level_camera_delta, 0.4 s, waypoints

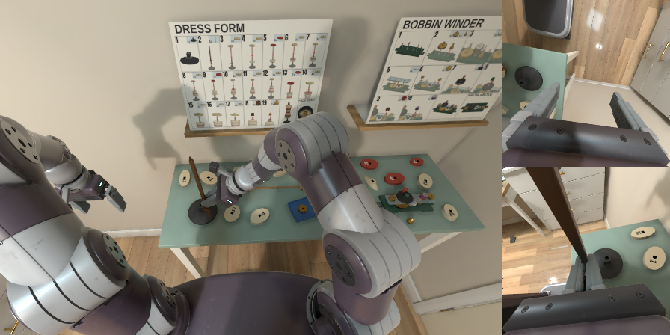R -144 612 358, -75 66 -4, -5 1 100, 9. L -426 554 305, 0 100 0, -100 0 -4, 94. Base. Camera 783, 0 77 63, 100 0 0

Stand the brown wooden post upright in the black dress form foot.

R462500547500496499491 L500500501 B500501500
